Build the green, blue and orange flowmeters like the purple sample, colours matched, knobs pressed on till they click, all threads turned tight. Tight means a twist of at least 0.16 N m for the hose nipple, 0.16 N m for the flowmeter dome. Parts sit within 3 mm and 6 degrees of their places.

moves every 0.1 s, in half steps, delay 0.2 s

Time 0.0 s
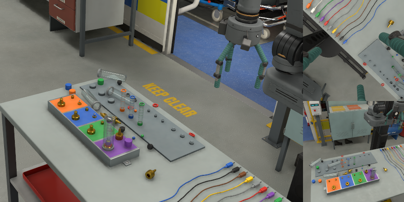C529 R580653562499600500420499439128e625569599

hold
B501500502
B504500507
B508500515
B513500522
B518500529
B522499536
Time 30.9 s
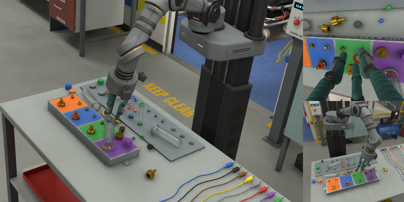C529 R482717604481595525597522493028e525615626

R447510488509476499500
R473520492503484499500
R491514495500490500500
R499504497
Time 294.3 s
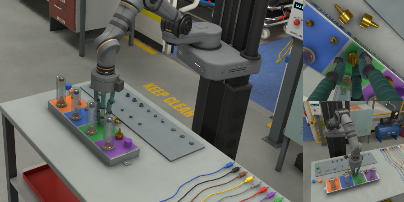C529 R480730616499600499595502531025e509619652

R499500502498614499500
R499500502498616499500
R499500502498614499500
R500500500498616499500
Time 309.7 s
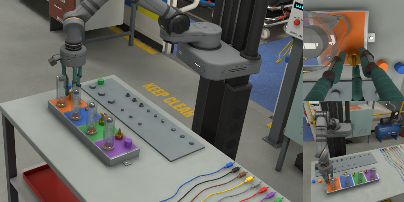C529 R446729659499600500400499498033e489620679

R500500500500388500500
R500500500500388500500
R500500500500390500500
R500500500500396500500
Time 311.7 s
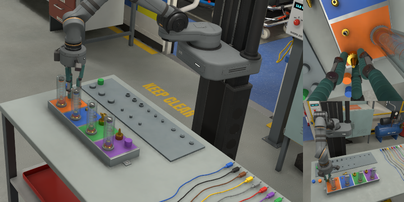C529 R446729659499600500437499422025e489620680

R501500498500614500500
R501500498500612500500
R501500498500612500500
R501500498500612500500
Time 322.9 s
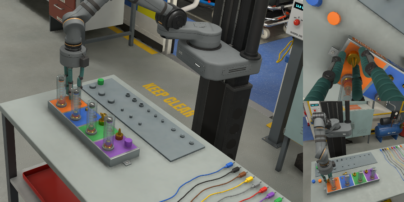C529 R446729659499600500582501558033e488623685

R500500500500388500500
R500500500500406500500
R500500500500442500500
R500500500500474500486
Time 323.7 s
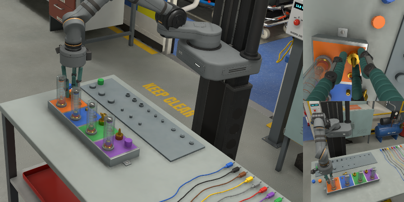C529 R446729659499600500503500600026e488623686

hold
hold
R500500500500500500490
R500500500500526500500
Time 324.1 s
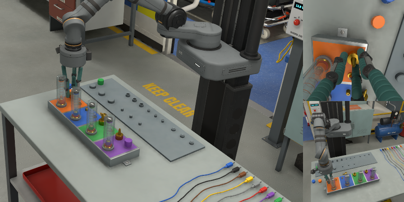C529 R446729659499600500504500600025e488623686

R500500500500574500500
R500500500500604500500
R500500500500614500500e498502499
R500500500500614500500
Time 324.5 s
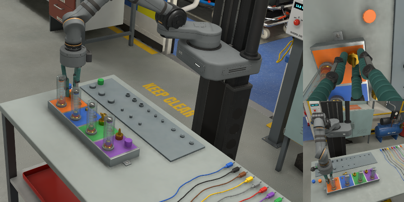C529 R446729659499600499549501587025e488623685

R500500500500614500500
R500500500500614500500
R500500500500614500500
R500500500500616500500
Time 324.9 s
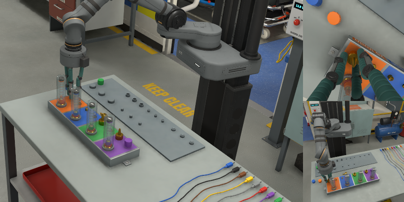C529 R446729659499600500598501519025e488622685

R500500500500616500500
R501500498500616500500
R501500498500614500500
R501500498500614500500
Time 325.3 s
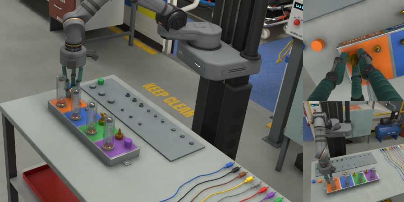C529 R446730659499600500577501436025e488622683

R501500498500616500500
R501500498500616500500
R501500498500614500500
R501500498500614500500
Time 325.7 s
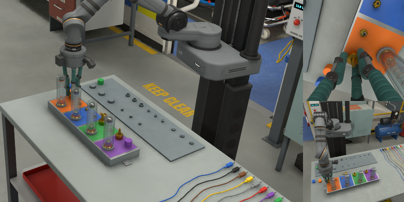C529 R446730659499600500499500400025e488621682

R501500498500614500500
R501500498499614502500
R501500498499616502500
R501500498500614500500e500500500
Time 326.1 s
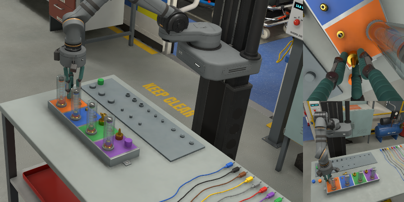C529 R446730659499600500423500437025e489620680

R499500497500614500500
R499500497499614502500
R499500497499614502500
R499500497500614500500
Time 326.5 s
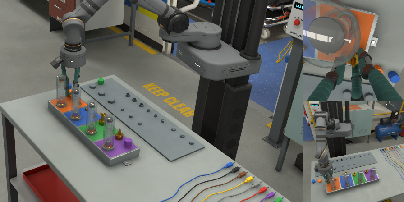C529 R446730659499600500402499519025e489620679

R499500497500614500500
R499500497499590502500
R501500498499542502500
R501500498500510500500
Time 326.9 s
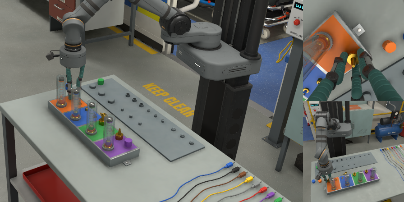C529 R446730659500600500445500583025e489620678

hold
hold
hold
R501500498500500500510
R501500498500500500508
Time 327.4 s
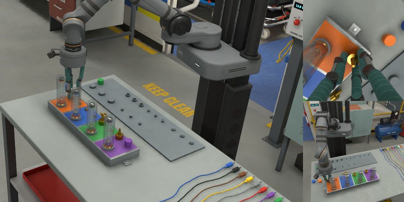C529 R446730659500600500449500586025e489620677

hold
hold
R497500501500474500500
R497500501500428500500
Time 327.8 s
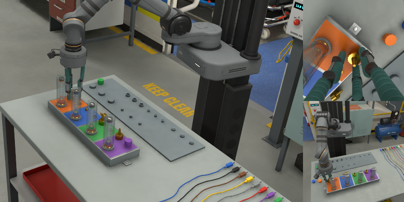C529 R446730659500600500449500586033e489620677

R499500502500396500500
R499500502500388500500
R500498500500388500500
R500500500500388500500
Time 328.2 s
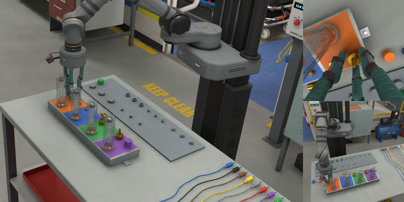C529 R446730659500600500406499534033e489620678

R500500500498386499500
R500500500498386499500
R500500500500388500500
R500500500500388500500
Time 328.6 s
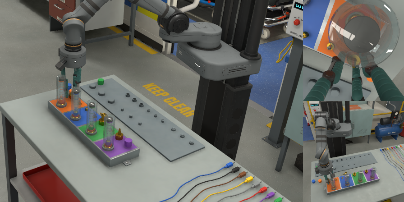C529 R446730659499600500413499451033e488620680

R500500500500388500500
R499500502500388500500
R502500501500388500500
R500500500501388498500
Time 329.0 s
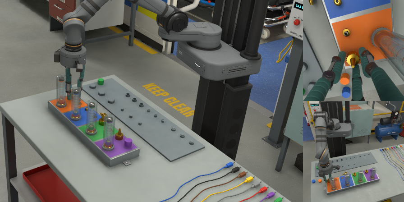C529 R446730659499600500481500402033e488621681

R500500500501388498500
R500502500500388500500
R500500500498386499500
R500500500501386498500
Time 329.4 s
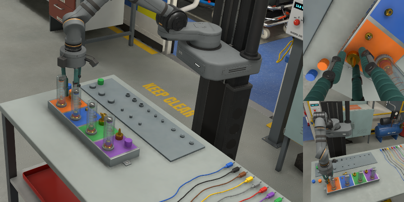C529 R446730659499600500562501421033e488621683

R500500500500388500500
R500500500500386500500
R499500502500388500500
R500500500500386500500
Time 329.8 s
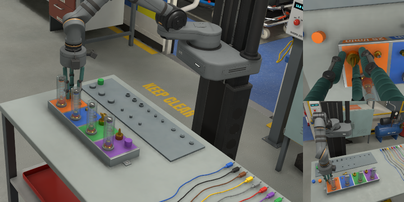C529 R446730659499600500600501496033e488622684

R500500500500388500500
R501500498501386498500
R500500500500388500500
R500500500500386500500
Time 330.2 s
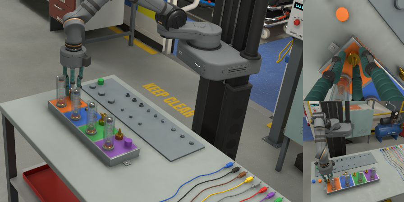C529 R446730659499600500568501574033e488623685

R500500500500408500500
R500500500500446500500
R500500500500474500486
R500500500
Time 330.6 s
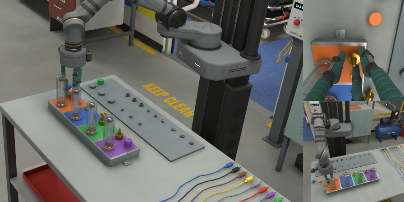C529 R446730659499600500508500600033e488623685

hold
hold
hold
hold
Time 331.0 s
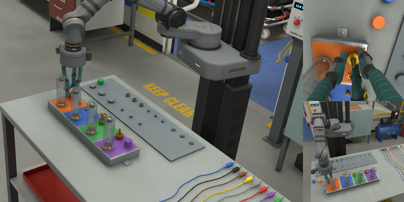C529 R446730659499600500504500600026e488623686

hold
R501500498500500500490
R501500498500526500500e500506504
R501500498500572500500
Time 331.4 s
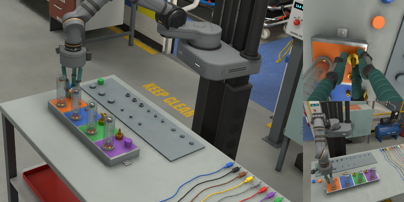C529 R446730659499600500504500600025e488624685

R500500500499604502500
R499500497499612502500
R499500497499614502500
R499500497499616502500
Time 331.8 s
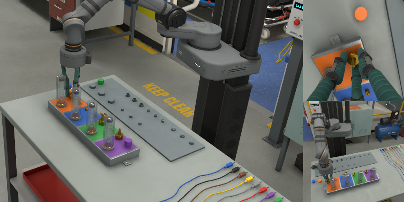C529 R446730659499600500566500575025e488624685

R499500497499616502500
R498500499499614502500
R498500499499614502500
R498500499499616502500
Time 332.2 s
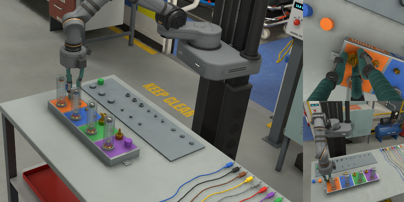C529 R446730659500600500600500497025e488623684

R499500497499614502500
R498500499500614500500
R498500499500614500500
R500500500502616501500
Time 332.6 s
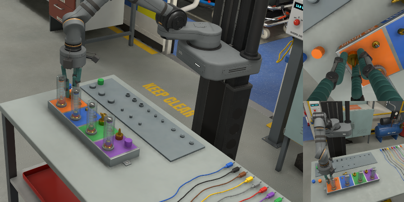C529 R446730659500600499561500421025e488622683

R500500500502614501500
R500500500502614501500
R500500500502614501500
R500500500500616500500
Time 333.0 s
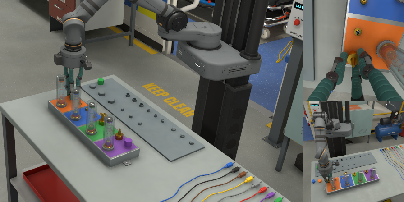C529 R446730659499600499478499402025e488621682

R500500500500614500500
R501500498502614501500
R501500498500616500500
R501500498500614500500
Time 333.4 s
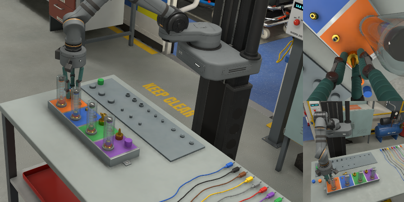C529 R446730659499600500411499455025e489620680

R501500498500614500500
R501500498500616500500
R501500498500618500500e501502498
R501500496498624499492
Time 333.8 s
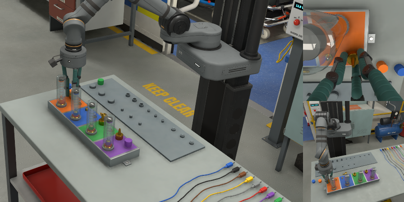C529 R445730660498600501407498536027e489620678

R499500497498598499500
R501500498500548500500
R501500498500514500490
hold
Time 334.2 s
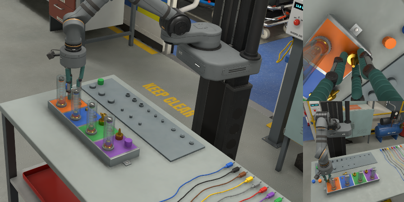C529 R446730659499600500447499585026e489621678

hold
hold
hold
R501500498498522499500
R501500498498538499500
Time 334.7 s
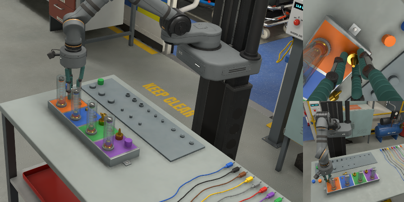C529 R446730659499600500448499586025e489621677

R499500497497532501500
hold
hold
R499500497500502500510
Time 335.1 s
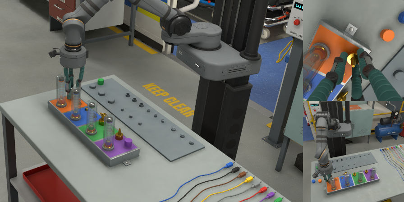C529 R446730659499600500464500593025e489621677

hold
hold
hold
R499496502
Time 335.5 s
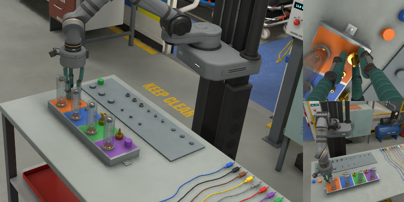C529 R446730659500600500465500594035e489621677

R499480502
R500462500501498498500
R502458501501484498500
R503464499500468500500
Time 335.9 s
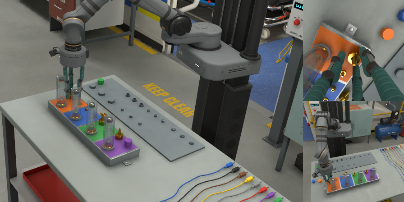C529 R446727659500600500465500594035e491619678

R505472498500452500500
R508478497501440498484
R508484497500434500500
R511488493500434500500
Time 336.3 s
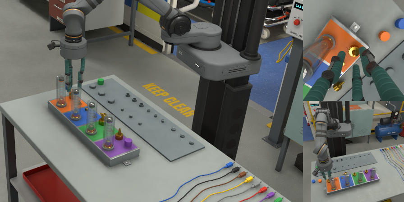C529 R447719659500600500440500580035e493615679

R514492492500436500500
R514496492500436500500
R515500493499434497500
R516502491499434497500
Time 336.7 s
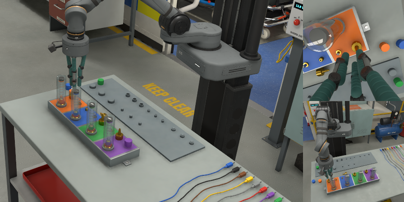C529 R449717657499600500409499541019e495613679

R516502491500436500500
R519504490500434500500
R518504492500434500500
R518504492500436500500
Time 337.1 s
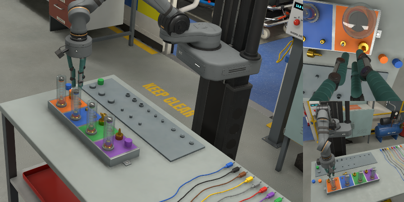C529 R453717655500600500400500491019e497612679

R516504491498434499500
R519504490499434497500
R516504491500436500500
R516506491500436500500
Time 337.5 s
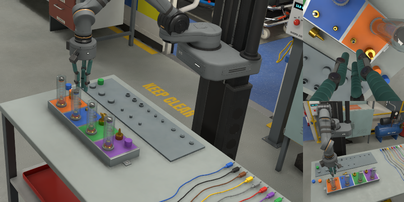C529 R457718654500600500417500444019e498611678

R519504490499434497500
R519504490499434497500
R518504492500436500500
R518504492500434500500
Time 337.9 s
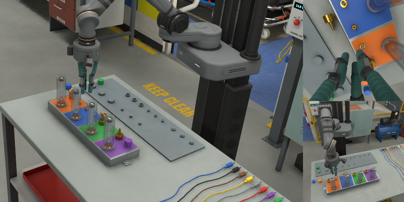C529 R461719651500600500455500411019e500610678

R517504489500434500500
R517506489498436499500
R518504492498436499500
R517504494500434500500
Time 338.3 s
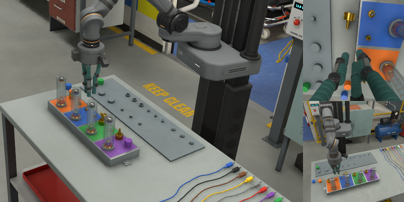C529 R465720649500600500503500400019e502610677

R519504490501434498500
R517506489501434498500
R516506491500436500500
R518506492498436499500
